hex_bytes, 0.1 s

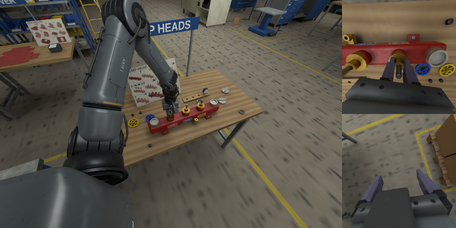R 240 745 -238, 46 88 13, 26 0 -96, 94. L -4 639 507, 0 100 0, -98 0 -18, 25. Base. Head 75 52. Camera 1593, 0 78 62, 100 0 0

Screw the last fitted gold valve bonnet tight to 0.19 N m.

8008008008008008000008008008007FF7FB80ADB8800800800800800
